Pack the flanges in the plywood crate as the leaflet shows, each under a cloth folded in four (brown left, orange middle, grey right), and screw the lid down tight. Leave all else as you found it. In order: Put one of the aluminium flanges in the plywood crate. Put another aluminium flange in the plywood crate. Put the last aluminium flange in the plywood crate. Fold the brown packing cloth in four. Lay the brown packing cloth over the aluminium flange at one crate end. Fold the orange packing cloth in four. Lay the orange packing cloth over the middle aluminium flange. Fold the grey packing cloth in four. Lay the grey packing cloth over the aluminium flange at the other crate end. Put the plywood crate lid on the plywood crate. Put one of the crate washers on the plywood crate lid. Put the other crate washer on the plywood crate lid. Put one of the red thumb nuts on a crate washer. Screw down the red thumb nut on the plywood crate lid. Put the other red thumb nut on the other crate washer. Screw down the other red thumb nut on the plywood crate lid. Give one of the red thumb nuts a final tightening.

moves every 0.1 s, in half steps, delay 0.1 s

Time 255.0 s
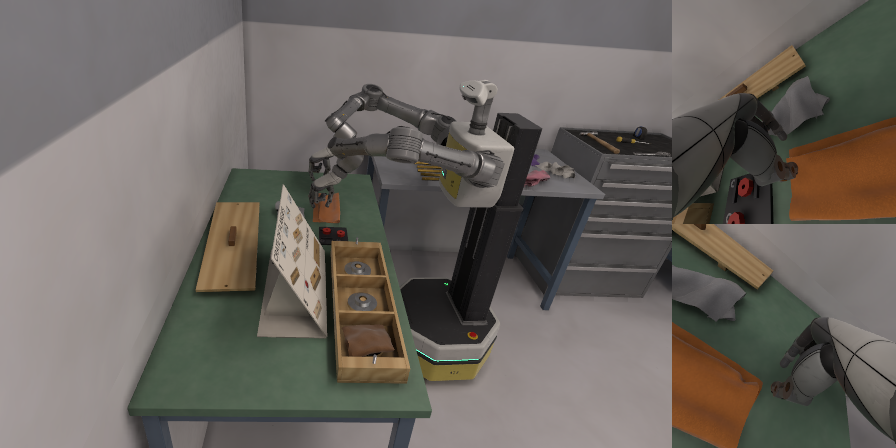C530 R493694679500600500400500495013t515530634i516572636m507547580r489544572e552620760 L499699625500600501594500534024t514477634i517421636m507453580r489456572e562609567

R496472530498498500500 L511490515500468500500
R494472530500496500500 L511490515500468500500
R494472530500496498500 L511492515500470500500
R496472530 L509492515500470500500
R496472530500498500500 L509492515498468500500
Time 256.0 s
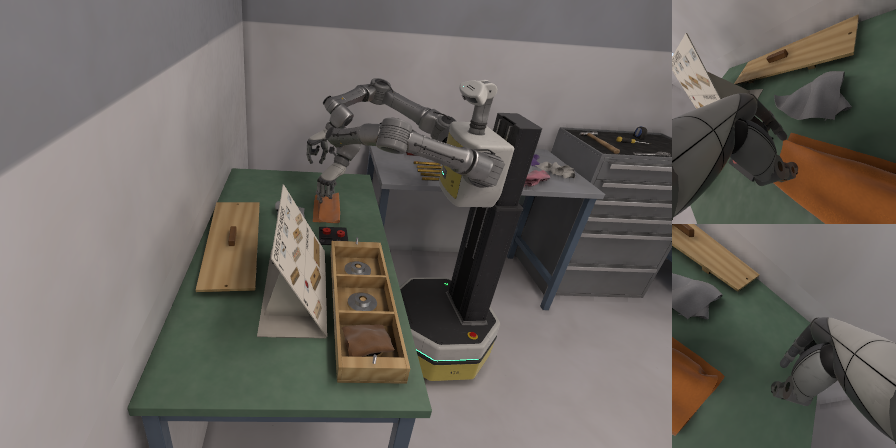C530 R489681697500600500401500490013t515530634i516572636m507547580r489544572e562617773 L503696634500600500559500581024t514477634i517421636m507453580r489456572e557610587

R492488536 L507508522500468498500
R490490535 L506508524500468500500
R490490535 L506508524500468500500
R492490538 L506508524500470500500
R492490538 L506508524500470500500
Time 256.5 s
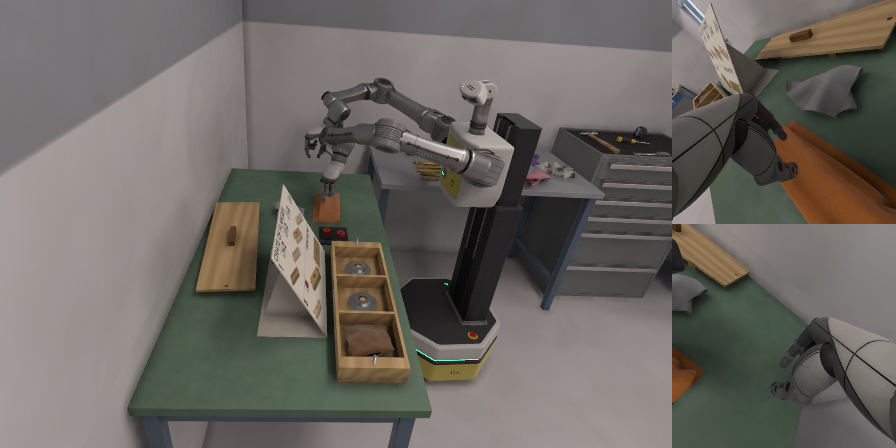C530 R486678707500600500401500490013t515530634i516572636m507547580r489544572e566617778 L504698641500600500532500595024t514477634i517421636m507453580r489456572e554616599

R490490535 L506508526500468500500
R490490533 L506510524500470500500
R492492530 L505518516500474500500
R494492526 L503526508500478500500
R497492518 L504530502502482500500
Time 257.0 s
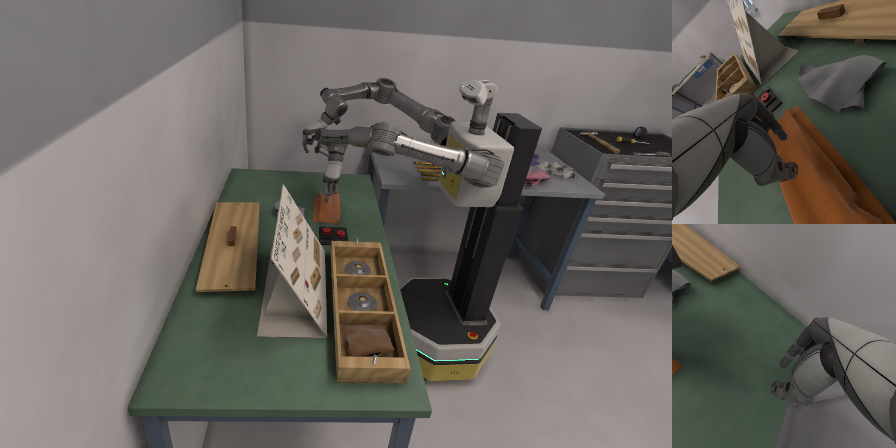C530 R483676716500600500401500490013t515530634i516572636m507547580r489544572e570618782 L505702648500600500506500600024t514477634i517421636m507453580r489456572e553623608

R497494512 L504526498502488500500
L502514496
R502498500
hold
hold
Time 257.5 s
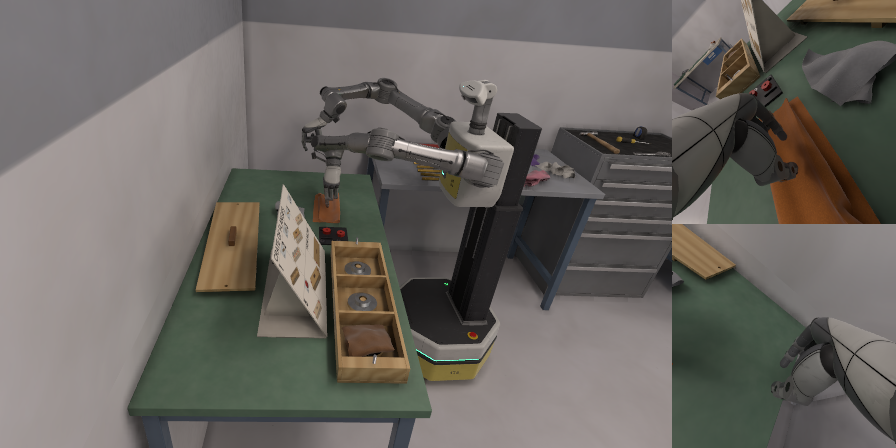C530 R482676719500600500401500490013t515530634i516572636m507547580r489544572e570618782 L505707648501600501498499600024t514477634i517421636m507453580r489456572e552627608

hold
hold
R502498496 L502498496
hold
R502496496
L502498498
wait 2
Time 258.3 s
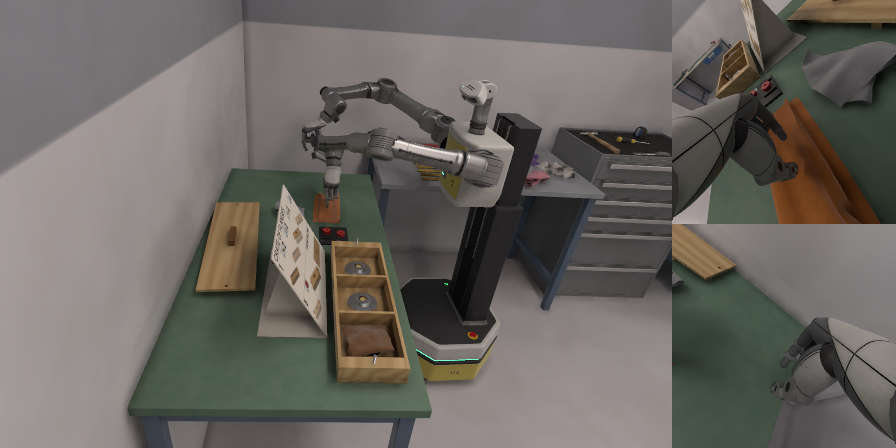C530 R482676719500600500401500490013t515530634i516572636m507547580r489544572e570618782 L505707648501600501499499600024t514477634i517421636m507453580r489456572e552626608

L502500498
L502502498498500502500
L502502498
L504504500498498500500
L504506500498498500500
L502508500496500502500
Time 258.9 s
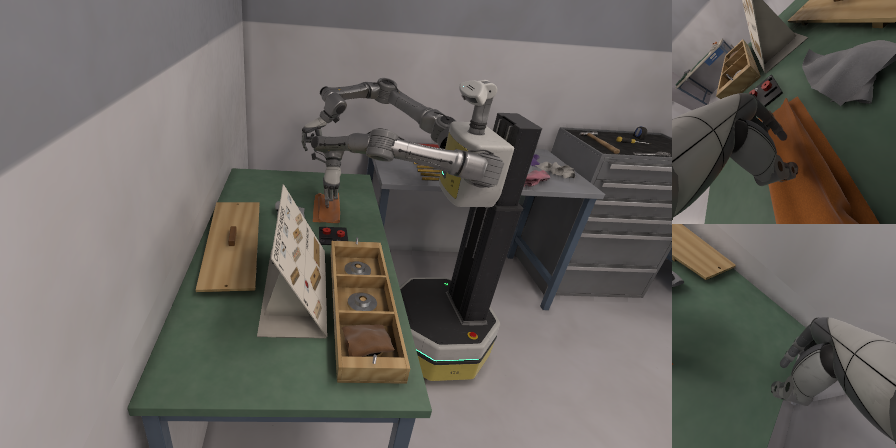C530 R482676719500600500401500490013t515530634i516572636m507547580r489544572e570618782 L505708648500600499498501600024t514477634i517421636m507453580r489456572e552628610

L502508498
L502508498498500500500
L502508498
L502508498
L502506498
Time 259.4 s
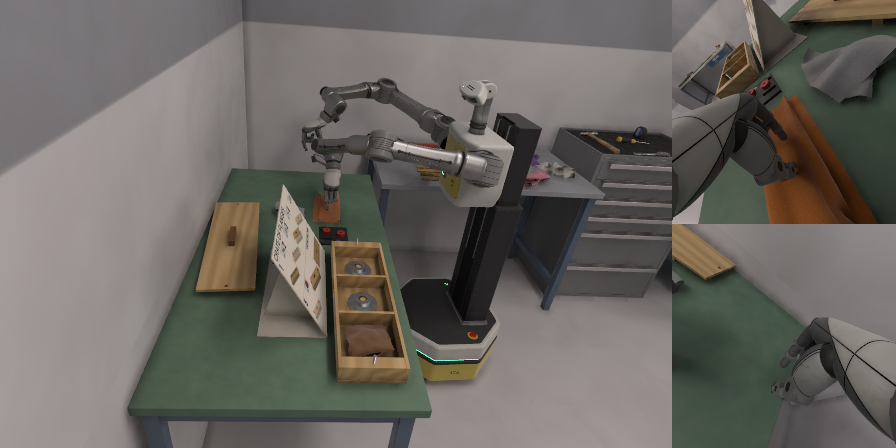C530 R482676719500600500401500490013t515530634i516572636m507547580r489544572e570618782 L505711648500600497498503600024t514477634i517421636m507453580r489456572e552630611

L504504498
L504504498
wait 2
L502500498
Lt500501500
L502502498
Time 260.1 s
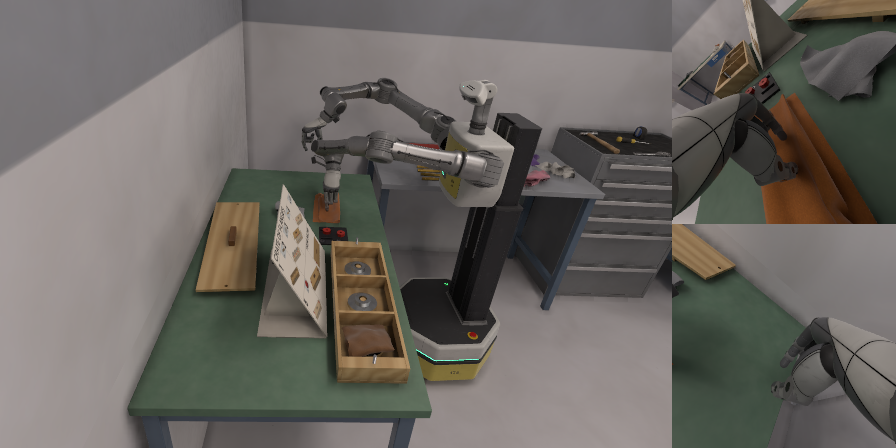C530 R482676719500600500401500490013t515530634i516572636m507547580r489544572e570618782 L505712648500600498498502600024t514477634i517421636m507453580r489456572e552630611

L502504498
hold
hold
Lt500501501
Li499500500
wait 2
Lt500499500i500503500
Lt501495500i500506500
Li500506500
Lt501495500i500507500
Lt501495500i501507500
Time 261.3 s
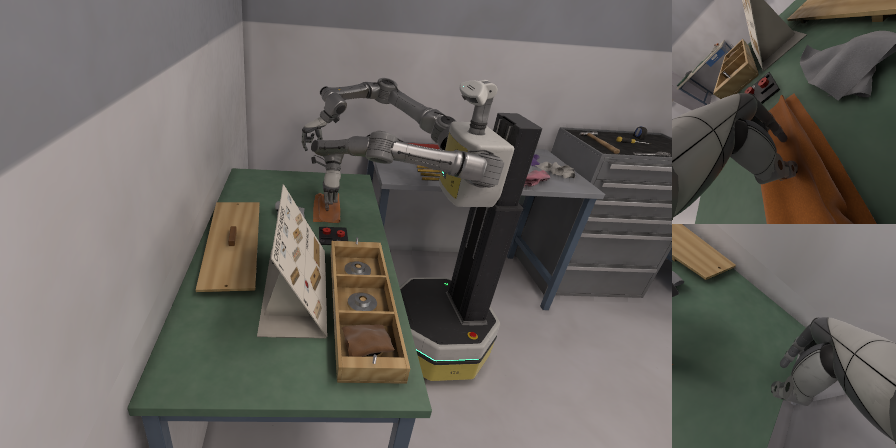C530 R482676719500600500401500490013t515530634i516572636m507547580r489544572e570618782 L505712648500600498498502600018t515474634i516426636m507453580r489456572e552630611

Lt501495500i501507500
L502506498t501495500i501508500
Lt501495500i501508500
L504504498t501495500i501508500
Lt501495500i501508499
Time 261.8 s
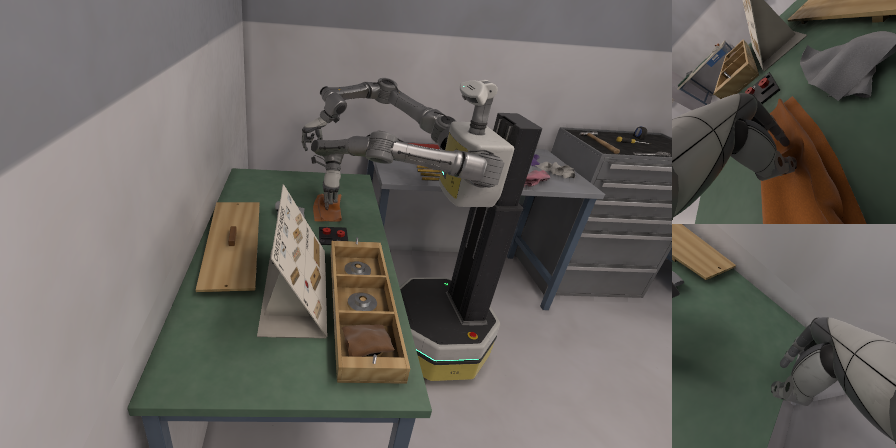C530 R482676719500600500401500490013t515530634i516572636m507547580r489544572e570618782 L505712648500600497498503600008t515468635i517435636m507453580r489456572e552630611

L502506498t501495500i501508499
Lt501495500i501508499
L502504498t501494500
Lt501494500i501506498
Lt500497499i500502499
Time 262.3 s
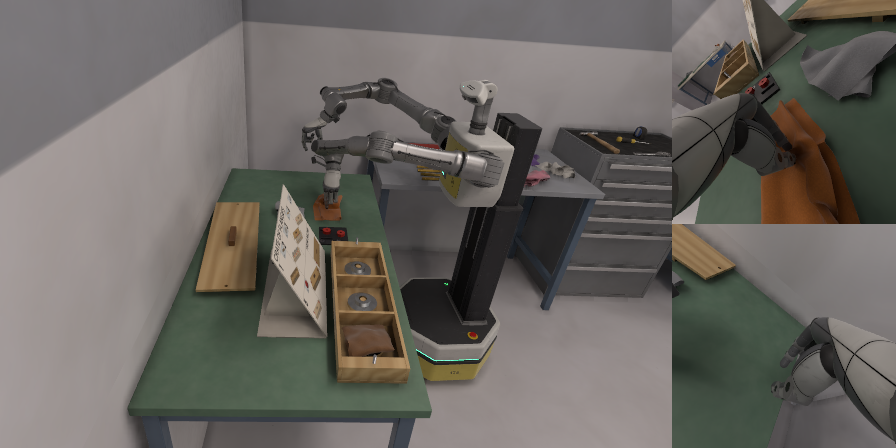C530 R482676719500600500401500490013t515530634i516572636m507547580r489544572e570618782 L505712648500600498498502600000t516463635i518445636m507453580r489456572e552630611

Lt502484495i502514494m500500499r500500498
Lt503472489i504525488m500500496r500500497
Lt505464484i507532482r500500497
Lt505464484m500500496r500500497
Lt504465485m500500497r500500497
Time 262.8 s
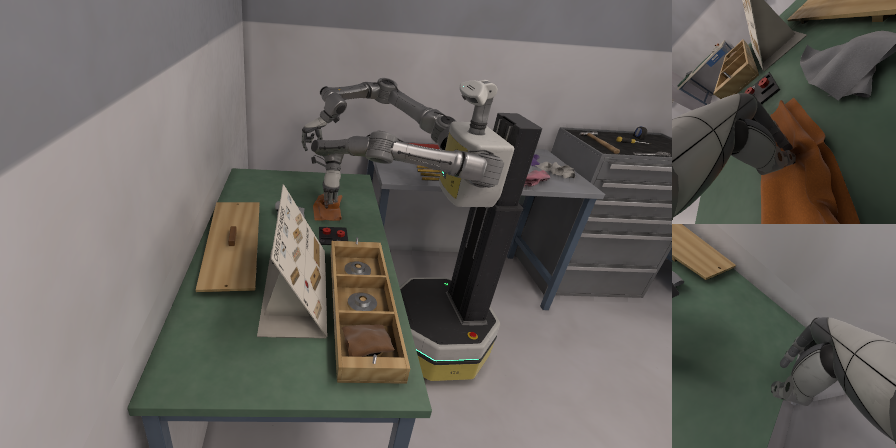C530 R482676719500600500401500490013t515530634i516572636m507547580r489544572e570618782 L505712648500600498498502600000t516462635i518447635m507453576r489456568e552630611

Lt504465485m500500497r500500497
Lt504465485m500500497r500500497
L502506498t504465485m500500497r500499497
Lt504465485m500500497r500499497
Lt504465485m500500497r500499497
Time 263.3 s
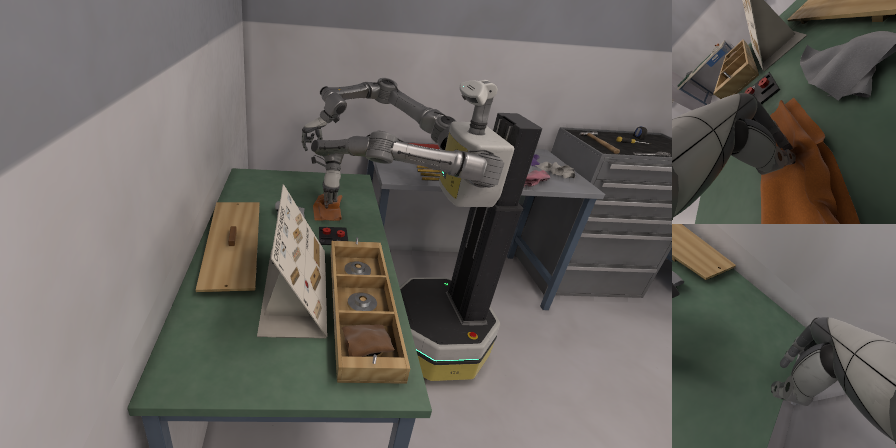C530 R482676719500600500401500490013t515530634i516572636m507547580r489544572e570618782 L505712648500600498498502600000t516462635i518446635m507453571r489456563e552630611

L502504496t504465485m500499497
Lt504465485r500499498
Lt504465485
L504506498t504465485m500499499r499498499
Lt504465485
Lt504465485
Lt504465485
Lt504465485
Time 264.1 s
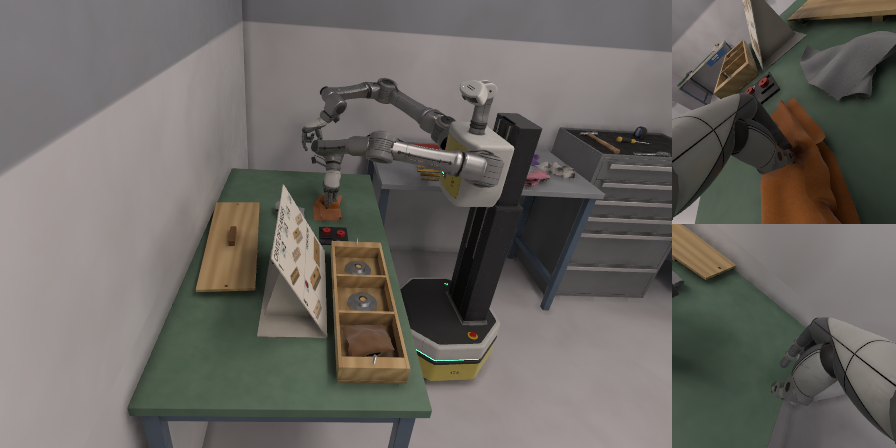C530 R482676719500600500401500490013t515530634i516572636m507547580r489544572e570618782 L505712648500600498498502600000t516461635i518446635m507451568r488453560e552630611

L502498498500500500500t504465485
Lt504465485
Lt504465485
L504492496t504465485
L504486496t504465485
L502480498t505466485
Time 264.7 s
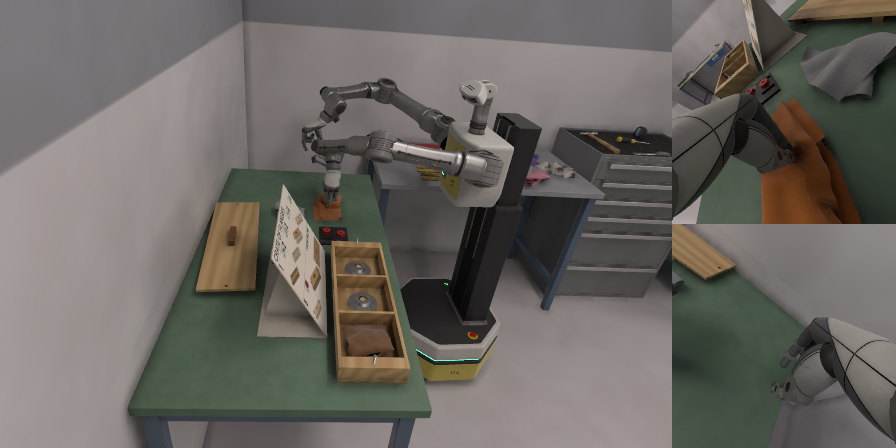C530 R482676719500600500401500490013t515530634i516572636m507547580r489544572e570618782 L505711648500600498498502600000t517461635i518446635m507451568r488453560e552629611

L502476498t505466485
L502474498502500500500t505466485
L502474498t505466485
L502474498t505466485
L502476498502500500500t505466485
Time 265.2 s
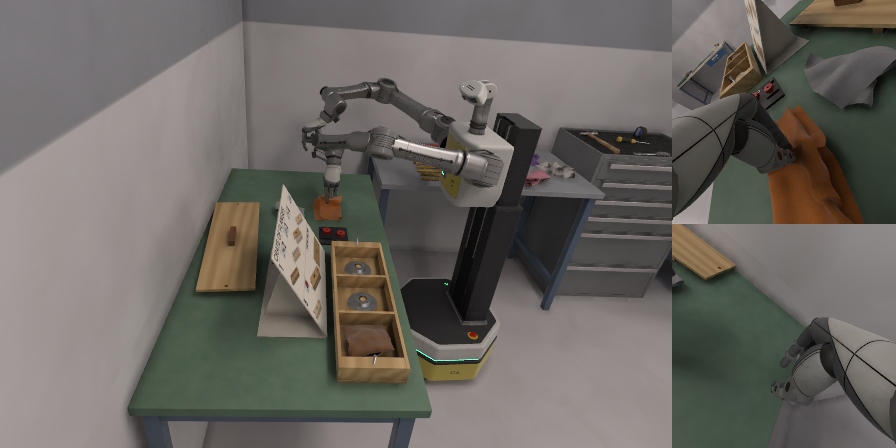C530 R482676719500600500401500490013t515530634i516572636m507547580r489544572e570618782 L505704648500600498498502600000t517461635i518446635m507451568r488453560e552625610

L502478498t505466485
L502482498t505466485
L502486498t505466485
L504490498t505466485
L504494498t505466485
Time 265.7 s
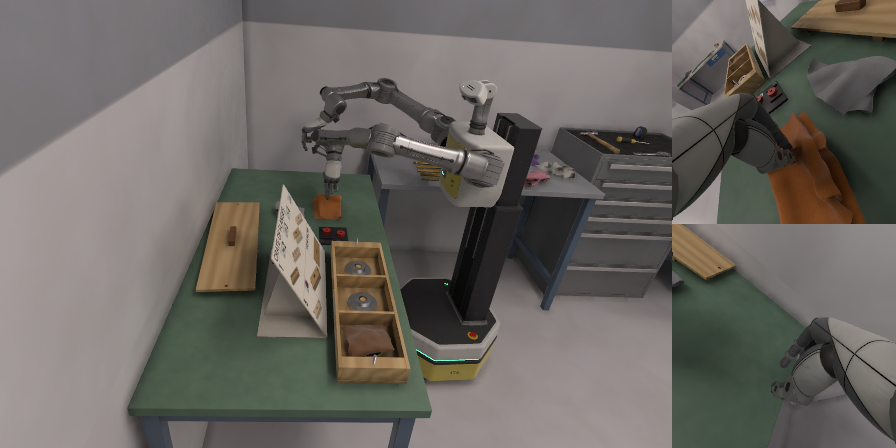C530 R482676719500600500401500490013t515530634i516572636m507547580r489544572e570618782 L505700648500600499498501600000t517461635i518446635m507451568r488453560e553623609

Lt505466485
L502498498t505466485
Lt505466485
Lt505466485
L502492498t505466485
L502486498t505466485
L502478498t505466485
L504474498t505466485
